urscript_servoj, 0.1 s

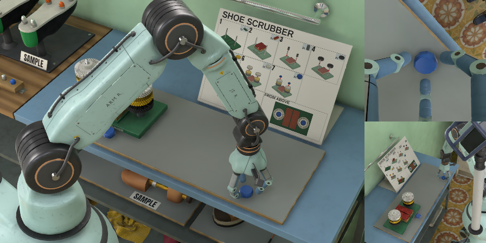R joints 25 40 109 8 24 -147, 410 -201 43, 1 0 -100, -43 90 0, 48, tips 0 -31 147, 28 16 147, -28 16 146. Torso joints 280. Base. Camera -464 -836 1274, 52 52 -68, 68 -73 -4
servoj([0.4289, 0.6988, 1.8978, 0.1374, 0.4220, -2.5707])
rq_move(169)
set_thumb([0.000, -0.031, 0.147])
set_index([0.028, 0.016, 0.147])
set_middle([-0.028, 0.016, 0.146])
set_torso([0.280])
set_base([0.000, 0.000, 0.0000])

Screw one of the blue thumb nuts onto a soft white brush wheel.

servoj([0.4276, 0.7219, 1.8927, 0.1428, 0.4025, -2.5755])
rq_move(184)
set_thumb([0.000, -0.026, 0.147])
set_index([0.024, 0.013, 0.147])
set_middle([-0.025, 0.015, 0.146])
